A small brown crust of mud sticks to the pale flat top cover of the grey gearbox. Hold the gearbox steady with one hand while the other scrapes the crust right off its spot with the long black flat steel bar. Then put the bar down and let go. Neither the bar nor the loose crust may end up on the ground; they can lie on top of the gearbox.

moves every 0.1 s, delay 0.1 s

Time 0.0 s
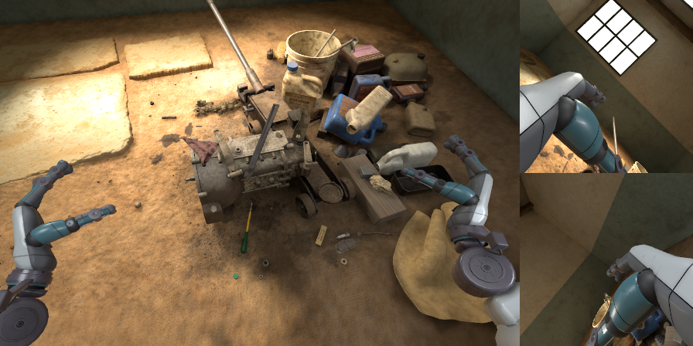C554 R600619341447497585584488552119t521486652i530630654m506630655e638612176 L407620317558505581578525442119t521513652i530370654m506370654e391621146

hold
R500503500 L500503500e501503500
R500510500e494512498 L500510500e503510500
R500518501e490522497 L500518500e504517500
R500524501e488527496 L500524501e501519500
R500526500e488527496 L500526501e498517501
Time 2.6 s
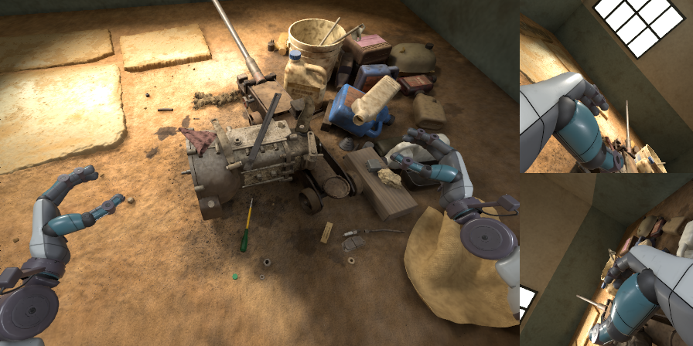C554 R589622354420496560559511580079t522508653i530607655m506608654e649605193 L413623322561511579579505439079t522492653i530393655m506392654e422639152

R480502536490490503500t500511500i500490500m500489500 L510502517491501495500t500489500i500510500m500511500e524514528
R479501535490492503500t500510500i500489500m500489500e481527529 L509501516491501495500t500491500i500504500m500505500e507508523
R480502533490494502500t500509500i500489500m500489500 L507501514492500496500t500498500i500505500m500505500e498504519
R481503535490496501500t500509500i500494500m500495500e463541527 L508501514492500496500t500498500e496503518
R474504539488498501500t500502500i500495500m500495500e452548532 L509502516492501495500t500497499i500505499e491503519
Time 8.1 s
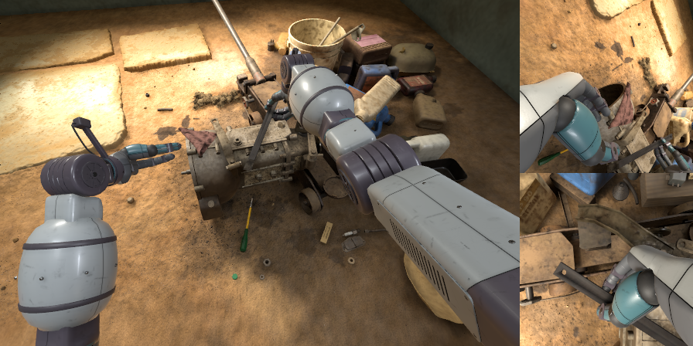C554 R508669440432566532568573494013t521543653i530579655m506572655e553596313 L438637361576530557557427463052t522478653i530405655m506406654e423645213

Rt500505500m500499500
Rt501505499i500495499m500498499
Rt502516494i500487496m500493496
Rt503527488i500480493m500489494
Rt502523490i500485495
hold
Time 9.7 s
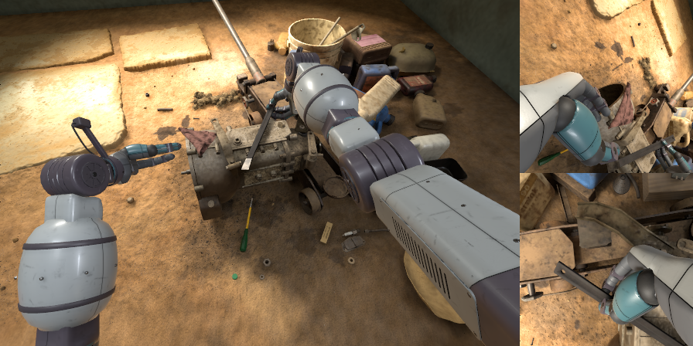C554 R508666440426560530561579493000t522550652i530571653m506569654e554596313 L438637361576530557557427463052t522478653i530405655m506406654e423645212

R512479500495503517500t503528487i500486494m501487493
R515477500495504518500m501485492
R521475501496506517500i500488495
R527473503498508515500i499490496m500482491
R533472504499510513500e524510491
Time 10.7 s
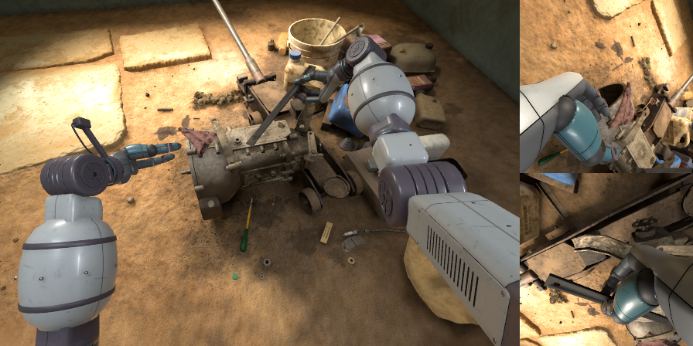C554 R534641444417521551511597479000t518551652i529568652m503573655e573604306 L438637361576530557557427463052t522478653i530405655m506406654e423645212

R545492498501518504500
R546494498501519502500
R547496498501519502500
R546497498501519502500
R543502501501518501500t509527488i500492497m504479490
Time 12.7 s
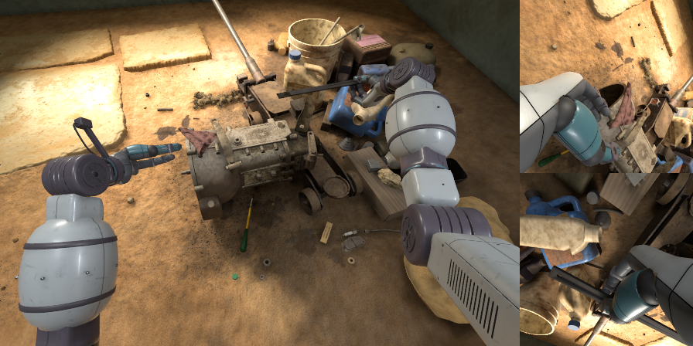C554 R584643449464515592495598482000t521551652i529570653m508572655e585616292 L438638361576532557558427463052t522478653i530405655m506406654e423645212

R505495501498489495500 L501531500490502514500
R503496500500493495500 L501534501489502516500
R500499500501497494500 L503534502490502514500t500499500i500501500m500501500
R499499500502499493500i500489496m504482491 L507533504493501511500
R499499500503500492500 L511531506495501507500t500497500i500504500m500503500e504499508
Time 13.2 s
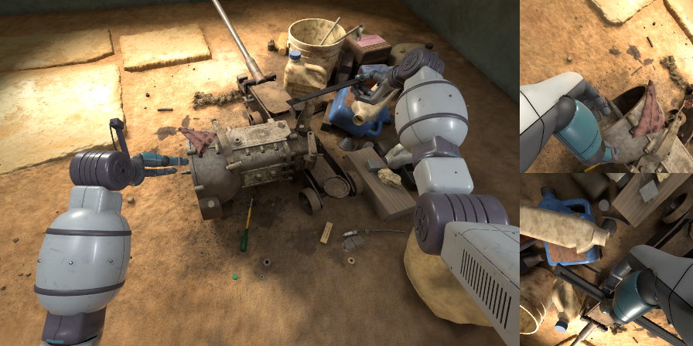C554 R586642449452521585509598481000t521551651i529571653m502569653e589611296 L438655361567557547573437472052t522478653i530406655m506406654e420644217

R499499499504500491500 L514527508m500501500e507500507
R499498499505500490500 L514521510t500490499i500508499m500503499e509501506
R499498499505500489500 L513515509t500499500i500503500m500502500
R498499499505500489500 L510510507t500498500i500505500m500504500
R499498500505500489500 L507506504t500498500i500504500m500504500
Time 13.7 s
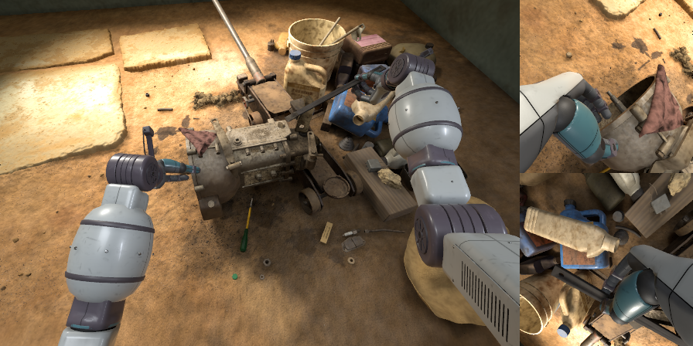C554 R586642449456522587526596488000t521551651i530570653m503571654e590615292 L444668364564563544576440474041t522472653i530412654m506409654e424644221

R499499499505501489500m504481489 L503502502t500497500i500506500m500505500
R499499499505501489500e503506493 Lt500497500i500505500m500504500
R498499499505500490500 Lt500497500i500505500m500504500
R500499500504500492500 Lt500497500i500500499m500504500
R500500499503500495500 Lt500497500m500499500
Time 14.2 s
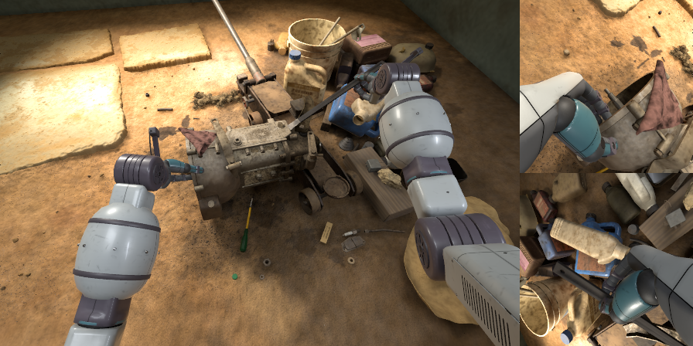C554 R586642449461523589548588498000t523552651i530571653m507570654e590618288 L446670366564563544576440474031t522469653i530419655m506416654e425644222

Rt505525488 Lt499497500m500499500
R500498500 Lt499496500i500499500
R499498500500500500500 Li500498500
Lt500497500
R500499500 Lt500497500
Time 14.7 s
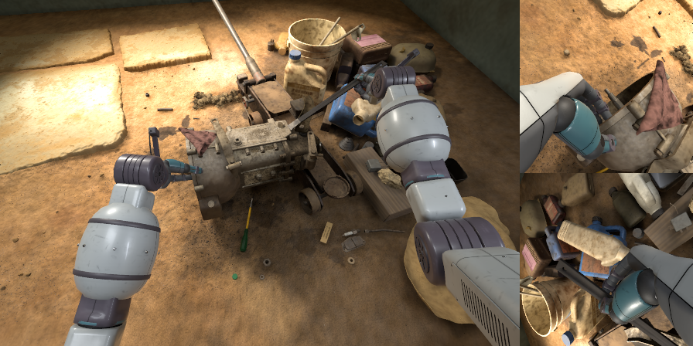C554 R586642449463522590552585501000t523552651i530572653m507569653e590619286 L446670366564563544576440474028t521464653i530417654m506415654e425644222

Lt500497500i500498500
Rt504525489i499487495 Lt500497500
Lt500497500
Lt500497500i500499500
Lt500497500i500499500
L500500500i500499500
Lt500498500i500499500
Lt500498500
Lt500498500i500499500
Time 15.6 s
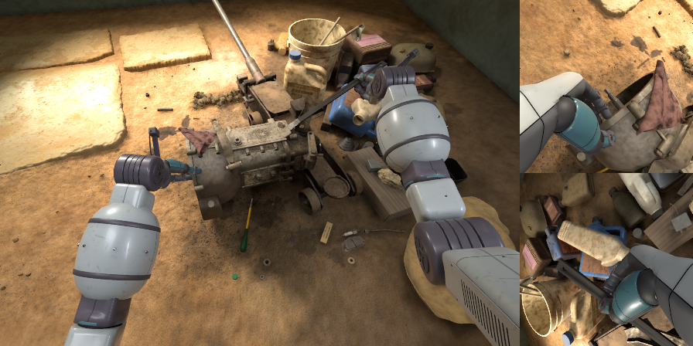C554 R586642449463522590552585501000t523552651i529572653m507569653e590619287 L446670366564563544576440474022t522457653i530413654m506415654e425644222

Lt500498500
R499499501t503525489 Lt500497500i500499500
R498499504 Lt500499499i500501500m500501499
R496499507 Lt500497499i500503500m500502500
R494499510 Lt500496499
R494500509 Lt500496499m500502500
R495499507 Lt500495498i500502499m500503499
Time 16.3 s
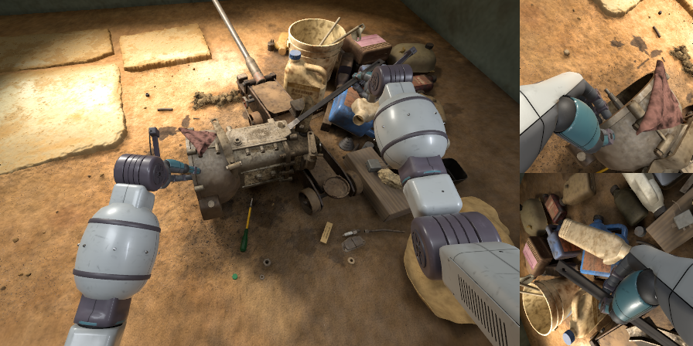C554 R584642452462522590552585501000t523552651i529572653m507569653e588618289 L446670366564563544576440474019t522454653i530414654m506416655e425644222

R498499504 Lt501494498i500503499m500504499
L500500500t501494498
Lt501493498i500502500
R500499500500501500500 Lt501492498i500503500m500504499
Rt502524489 Lt501491497m500505498
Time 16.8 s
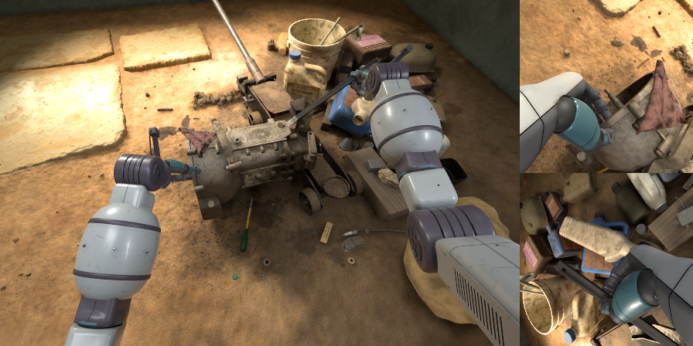C554 R583642454462522590552585501000t523552651i529572653m507569653e587616291 L446670366564563544576440474016t522453652i530417653m506416655e425644222

Lt501490497i500503499
Lt501489497i500504499m500506498
R499499500 Lt501489496i500505499
R497499501 Lt502488496
R494500500 Lt502487496i500506499m500507498
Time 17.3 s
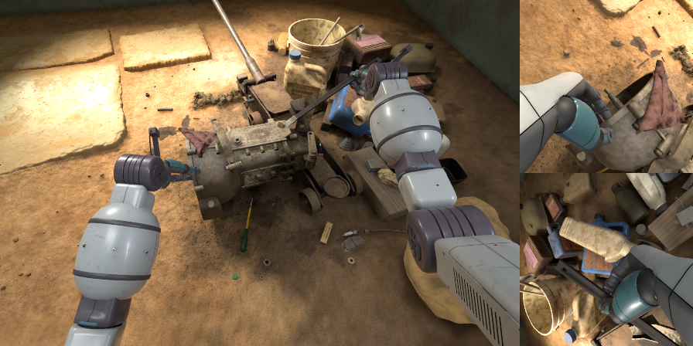C554 R583642454463522590552585500000t522552651i529572653m507569653e586616291 L446670366564563544576440474015t522452652i530418654m506417654e425644222

R492499499
R490499497 Lt502485495i500507498m500508498
R489500496 Lt502484494i500508498
R486502493 Lt502483494m501509497
R487500493 Lt502482494i499509498
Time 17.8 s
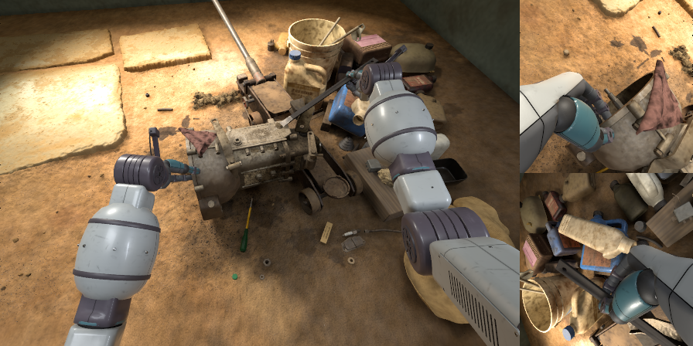C554 R578642453463522590552585500000t523552651i529572653m507569653e585617291 L446670366564563544576440474014t522452652i530419654m506417655e425644222

R484499492e498506494 Lt502481493i499509497m500509497
R482499491t501524489
R479499490 Lt503480492i500511497m500510497
R474499490
R471499491 Lt503478491m501511496
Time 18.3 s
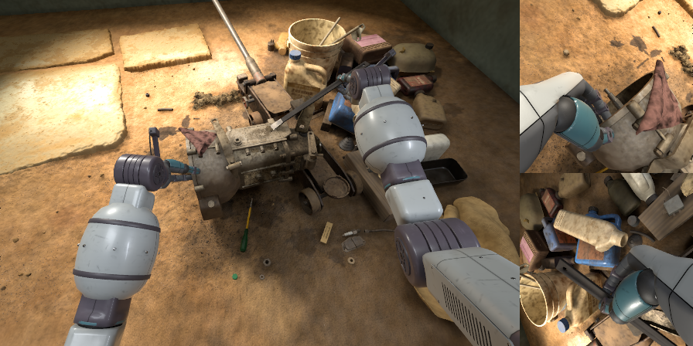C554 R570642449463522590552585500000t523552651i529572653m507569653e582622287 L446670366564563544576440474013t521452652i529419653m505417655e425644222

R471500490 Li500512496
R471500490e490507494 Lt503477491i500513496
R471499490 Lt503476490m500512496
R476498492t500524489i501487495
R483499494 Lt504474489i499514495
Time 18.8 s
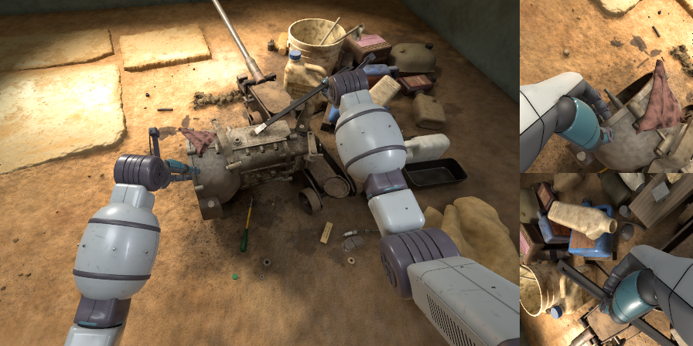C554 R554642443463522590552585500000t523552651i529572653m507569653e575626283 L446670366564563544576440474013t521451652i530419654m506417655e425644222

R490500497
Lt504473488i499516495m501513495
R500499499
R501499499500499500500
hold
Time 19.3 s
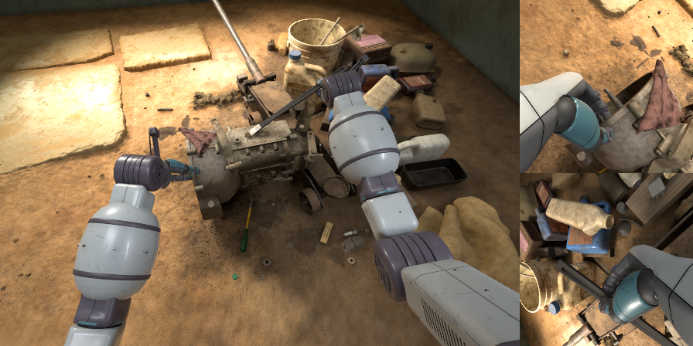C554 R550642441463522590552585500000t523552651i530572653m507569653e573627282 L446670366564563544576440474012t521451652i529419653m506417654e425644222

hold
R500499500499500501500
R501499501499500502500
R502498502497500506500
R504498502494500511500
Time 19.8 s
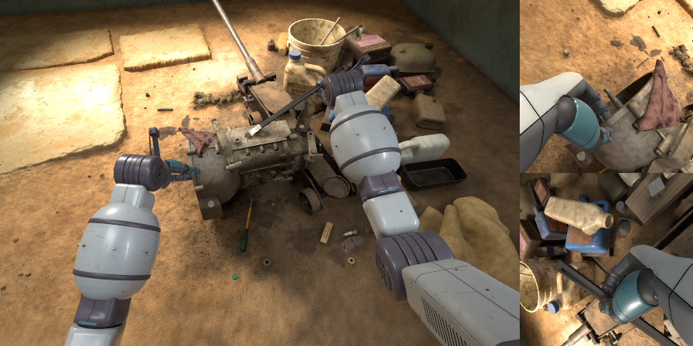C554 R551642441462523590550586500000t523552651i530572653m507569653e573627282 L446670366564563544576440474012t521451652i529419653m506417654e425644222

R506497503492501515500t499524490i500488496m500482490
R506497504491501516500
R506496504490500517500
R504497503490498516500t503525489i499492497e504486516
R497498502491494512500e506486515
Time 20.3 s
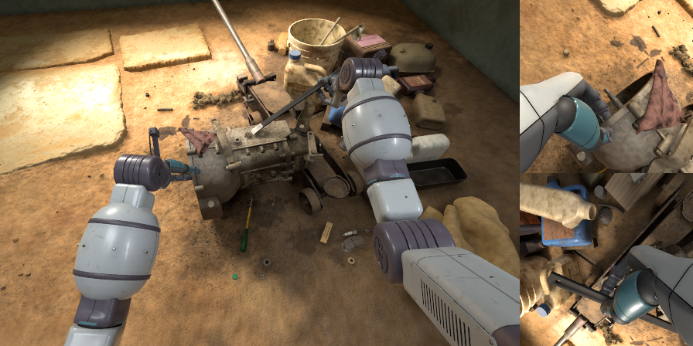C554 R553641443456525586526595485000t517550652i530568652m503572654e572623288 L446670366564563544576440474012t521451652i529419653m506417654e425644222

R489500500491490507500t506526489i499494498m504479488
R482501498492486503500
R478501498493483501500
R475502498493481500500
R474502498493481499500
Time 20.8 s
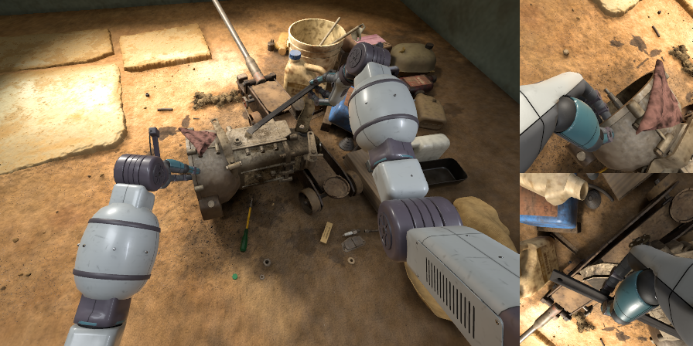C554 R544642442436532570523595478000t517550652i530569653m501571654e573616296 L446670366564563544576440474012t521451652i529419653m506417654e425644222

R474503498493482498500
R472505498493482498500
R468509498494481497500
R463512497495481496500
R461514496496482494500i500492497m506479488
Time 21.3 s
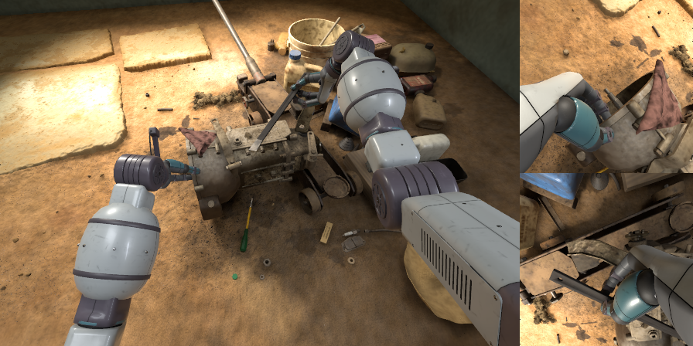C554 R527646439419541541535591478000t517550652i530569653m501571654e569604307 L446670366564563544576440474012t521451652i529419653m506417654e425644222

R462515496496484493500
R468518497497487491500
R478521499498491488500
R487523500500495486500
R494522501501499487500
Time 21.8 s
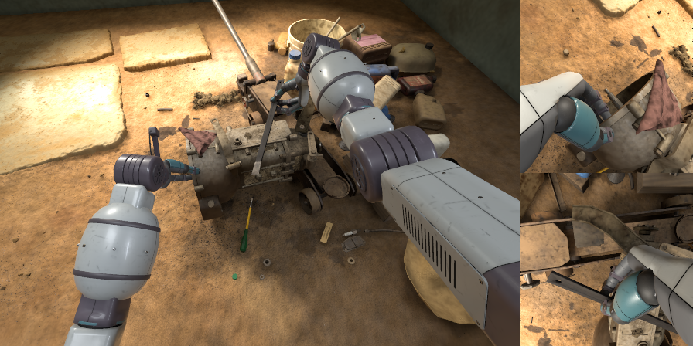C554 R511657437420556520554583486000t518550652i530568653m504572654e557592315 L446670366564563544576440474012t521451652i529419653m506417654e425644222

R498519502502501490500t507526488i499494497m503477487
R501515503503501493500
R501511503503501496500
R500510502502501497500t503524489i500490496m500480488
R500506501
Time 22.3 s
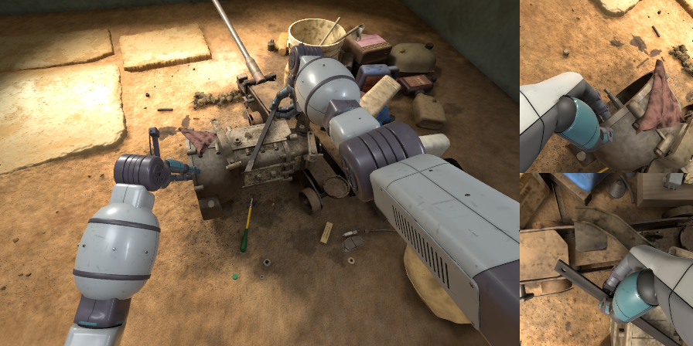C554 R511666438428566523565575490000t523552651i529572653m508569653e552591316 L446670366564563544576440474012t521451652i529419653m506417654e425644222

R500502501501500499500
hold
hold
hold
R500501500t500512495i500494498m499490495 Lt502486495i500508498m500507498
Rt499500500i500499500m500499500 Lt500501500i500501500m500501500
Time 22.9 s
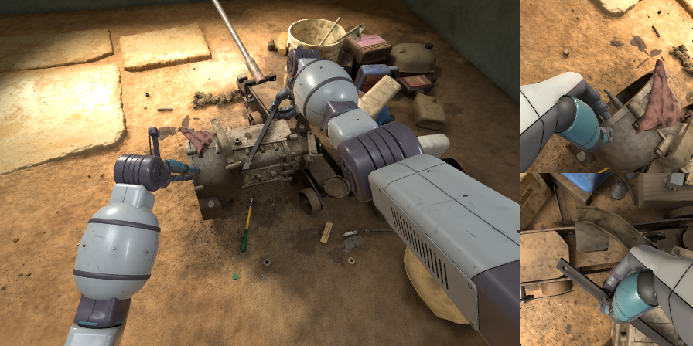C554 R511667439429566524567574491000t523551651i530572653m509569653e552591316 L447670366564563544576440474012t521451652i529419653m506417654e425644222

Rt500499500i500501500m500501500 Li500499500m500499500
Ri500501500
Ri500501499m500500499 Lt500500499i500499500m500499500
Rt500499500m500500499 Lm500499500
Rt500495500i500504500m500504499 Lt500505500i500495500m500495500
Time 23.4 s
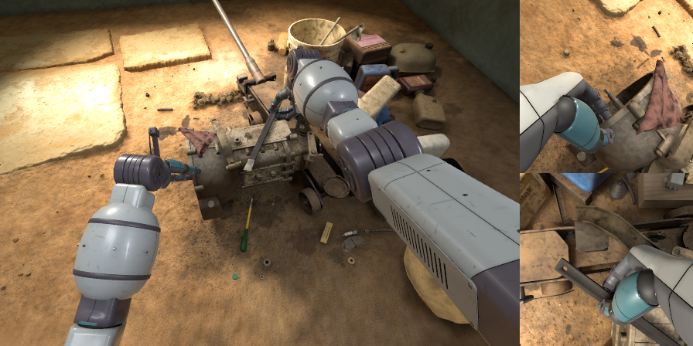C554 R511668439429566524566574491003t523549652i530575654m509572654e552591316 L446670366564563544576440474017t521454653i529417654m506415655e425644222

Rt499485501i500510501m499509500 Lt500515501i500489500m500492500
Rt498479501i500515501m498514500 Lt500522501i500487501m500490500
Rt499482501i499517500m497517500 Lt500519501i500488501m500490500
Rt499488500i500513499
Rt500493501i500506500m499506501 Li500498500m500498500
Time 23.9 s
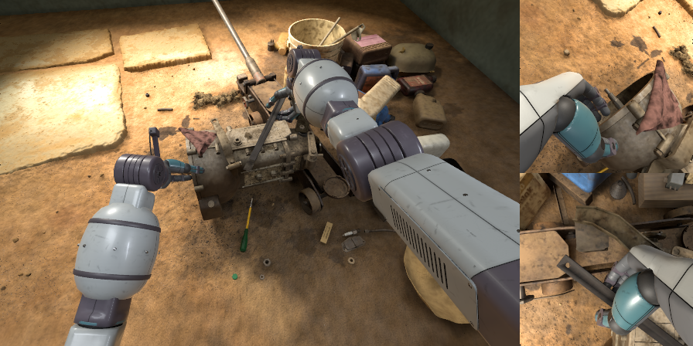C554 R511668439429566524566574491039t522530653i530591655m507587654e552591316 L446670366564563544576440474050t521474653i529403655m506404655e425644222

Rt500496500i500500501 Li500501500m500501500
Ri500497500 Li500502500m500503500
Ri500496500 Li500503500m500503500
R500501499i500497500 Lm500503500
Li500503500
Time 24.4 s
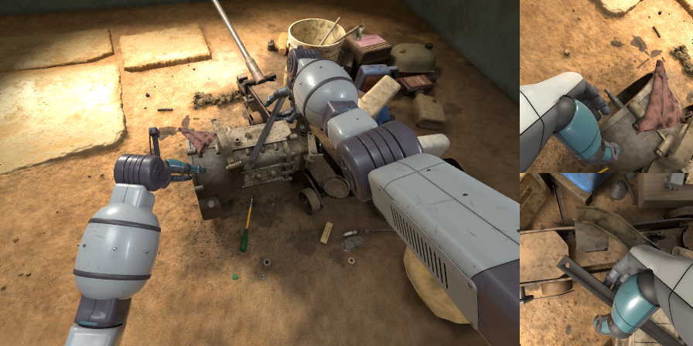C554 R511668439429566524567574491050t521523653i530594654m506593655e552591316 L446670366564563544576440474054t521478653i529403655m506404655e425644222

R501501500
R501501500
R501501500
L499499499t500502500i500498500m500498500
R500501500 L497497498
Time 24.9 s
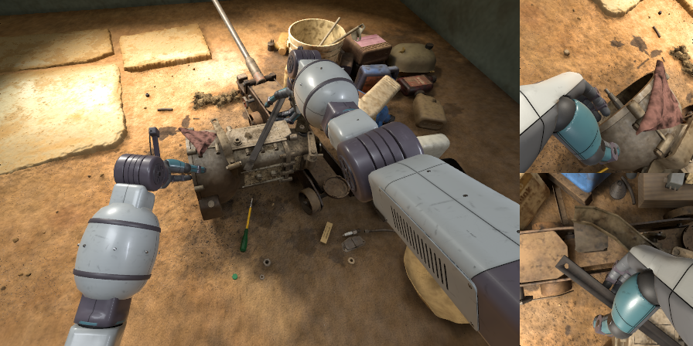C554 R511668439429566524567574491050t521523653i530593655m506593655e552591316 L446670366564563544576440474053t521479653i529405655m506406655e425644222

R501501500 L494495496t500503500i500498500m500497500
R502501499 L492492495
R504499499 L491491494t500502500i500498500m500498500
R507497498 L491490493
R511493497t500499500i500501500m499503500 L490489493t501502500i500498500m500498500
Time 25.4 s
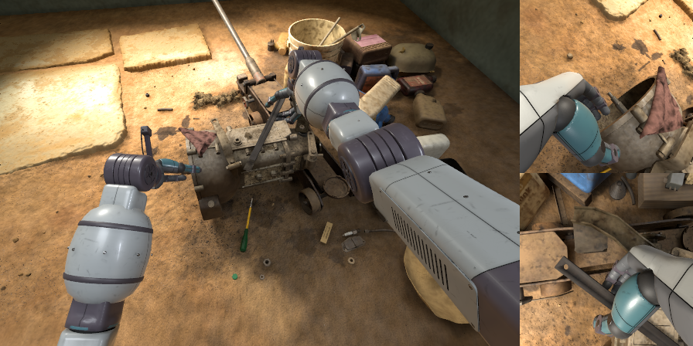C554 R512668438429566524566574491049t521523653i530593655m506592655e552592316 L443666363564563544576441475059t521482653i529402655m506402655e423644220

R514488496 L490486493i500498500
R518481495t500497500i500503500m499508500 L488482492t500503500i500498500m500498500
R522476492m500509500e526513491 L488476491i500498500m500498500e486496498
R526471488m500511500 L487472491t500503500i500498500m500498500
R525464485t500498500i500502500m500504500 L486471491t500503500i500497500m500497500
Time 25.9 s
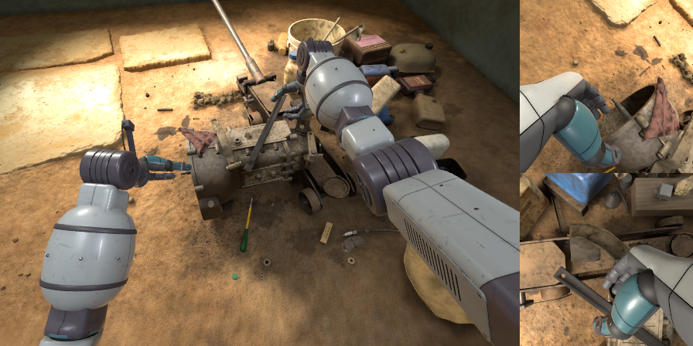C554 R519659436430567525567574491056t521520653i530596655m506597655e560597312 L437656359564563544576441474065t521485653i530400655m506399655e418643218

R526460482t500497500i500503500 L486471491
R527460481 L487472491t500503500i500497500m500497500
R523467484 L488475492i500497500
R515478490 L491480494t500502500m500498500
R507489495 L494487497
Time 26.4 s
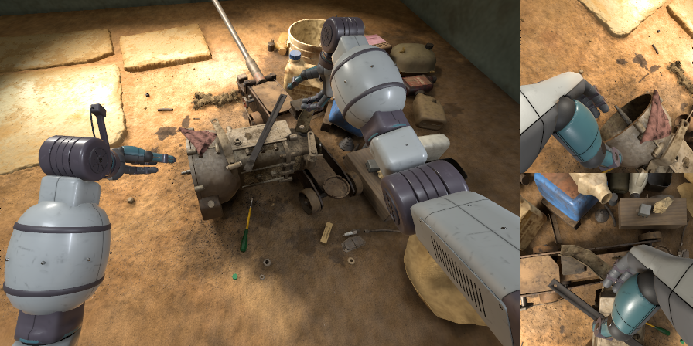C554 R531641428430567525567574491061t521518653i530599655m506600654e574604306 L430643355564563544576440475072t521488653i530396655m506396655e413641218

R503496498 L497495499
hold
R500500500
hold
hold
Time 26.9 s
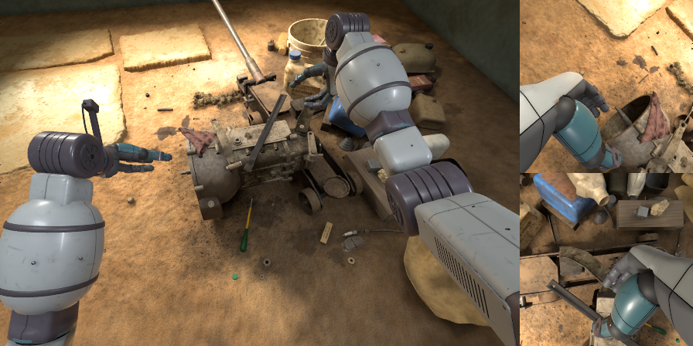C554 R533639427429566524567574491061t521518653i530599655m506600654e576604305 L429640354564563544576440475074t521489654i530395655m506395655e411640219

hold
hold
hold
hold
hold
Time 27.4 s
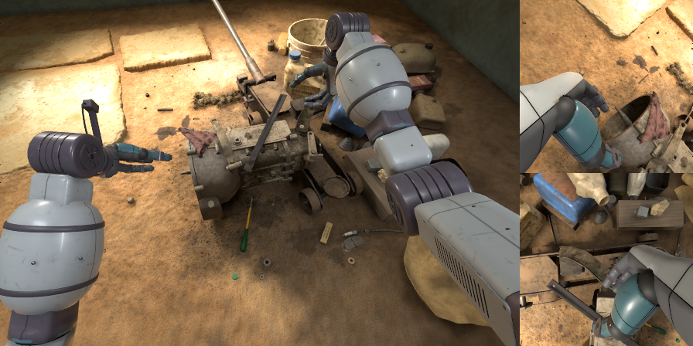C554 R533639427429566524567574491061t521518653i530599655m506600654e576604305 L429640354564563544576440475074t521489654i530395655m506395655e411640219

done
